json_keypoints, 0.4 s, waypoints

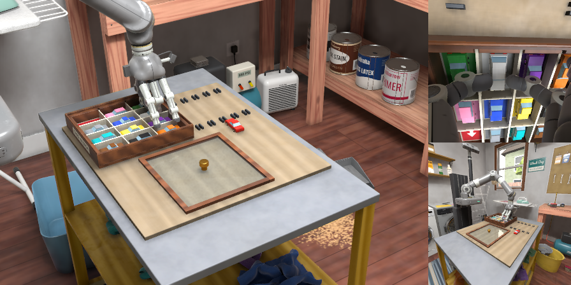R 594 174 52, 0 -11 -99, -2 -99 11, 18, tips 0 -22 157, 30 106 171, 0 20 161, -30 106 170. Base. Camera -33 -1313 914, 42 74 -52, 86 -51 -4
{"arm": {"points": [593.5, 186.6, 171.7, 594.4, 193.0, 50.4, 593.7, 154.9, 54.4], "thumb": [0.0, -22.1, 157.2], "index": [30.3, 106.1, 170.9], "middle": [0.0, 19.5, 161.1], "ring": [-30.3, 105.8, 170.2]}, "base": [0.0, 0.0, 0.000]}

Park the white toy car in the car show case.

{"arm": {"points": [594.1, 186.7, 183.1, 594.9, 196.1, 61.4, 594.3, 151.8, 66.2], "thumb": [0.0, -27.2, 159.0], "index": [30.3, 106.5, 170.7], "middle": [0.0, 20.0, 161.1], "ring": [-30.3, 106.3, 170.6]}}
